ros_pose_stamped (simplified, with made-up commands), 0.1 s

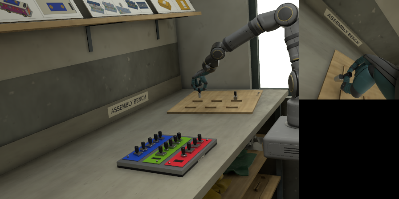R 528 -98 103, 2 -1 -100, 97 -25 3, 3, tips 15 27 90, 15 48 92, 6 38 53. Base. Camera -134 1381 433, 52 -83 -21, -85 -51 -10
pose: {position: {x: 0.5279, y: -0.0981, z: 0.1032}, orientation: {x: 0.790, y: 0.613, z: 0.006, w: 0.012}}
gripper: {position: 0.0032}
thumb: {thumb_x: 0.0147, thumb_y: 0.0270, thumb_z: 0.0903}
index: {index_x: 0.0153, index_y: 0.0479, index_z: 0.0918}
middle: {middle_x: 0.0058, middle_y: 0.0377, middle_z: 0.0529}
base: {forward: 0.0000, left: 0.0000, turn_left: 0.000}

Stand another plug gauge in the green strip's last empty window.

pose: {position: {x: 0.5370, y: -0.0137, z: 0.1030}, orientation: {x: 0.736, y: 0.676, z: 0.007, w: 0.011}}
gripper: {position: 0.0000}
thumb: {thumb_x: 0.0154, thumb_y: 0.0328, thumb_z: 0.0879}
index: {index_x: 0.0164, index_y: 0.0423, index_z: 0.0891}
middle: {middle_x: 0.0058, middle_y: 0.0377, middle_z: 0.0528}
base: {forward: 0.0000, left: 0.0001, turn_left: 0.000}
